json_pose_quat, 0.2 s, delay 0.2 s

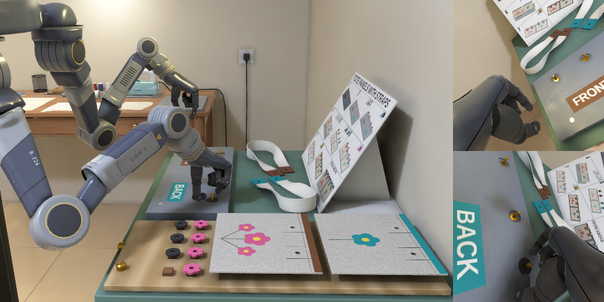R 481 21 24, 9 -8 -99, 64 77 0, 21, tips 17 22 107, 17 72 108, 6 45 63, -10 42 56, -22 42 51. L 372 441 127, 1 0 -100, -100 0 -1, 10, tips 16 -29 125, 15 -64 126, 7 -44 74, -10 -41 66, -22 -39 60. Base. Camera 567 -1020 473, -5 95 -30, 100 4 -1
{"right": {"position": [0.481, 0.021, 0.024], "rotation": [0.056, 0.341, 0.938, -0.022], "gripper": 0.021, "thumb": [0.017, 0.022, 0.107], "index": [0.017, 0.072, 0.108], "middle": [0.006, 0.045, 0.063], "ring": [-0.010, 0.042, 0.056], "little": [-0.022, 0.042, 0.051]}, "left": {"position": [0.372, 0.441, 0.127], "rotation": [0.001, -0.707, 0.707, -0.003], "gripper": 0.010, "thumb": [0.016, -0.029, 0.125], "index": [0.015, -0.064, 0.126], "middle": [0.007, -0.044, 0.074], "ring": [-0.010, -0.041, 0.066], "little": [-0.022, -0.039, 0.060]}, "base": [0.000, 0.000, 0.000]}

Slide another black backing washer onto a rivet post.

{"right": {"position": [0.460, -0.047, 0.053], "rotation": [0.033, 0.342, 0.939, -0.014], "gripper": 0.019, "thumb": [0.017, 0.023, 0.107], "index": [0.017, 0.071, 0.108], "middle": [0.007, 0.043, 0.075], "ring": [-0.010, 0.040, 0.065], "little": [-0.021, 0.039, 0.059]}, "left": {"middle": [0.007, -0.043, 0.073], "ring": [-0.010, -0.041, 0.065], "little": [-0.021, -0.039, 0.060]}}
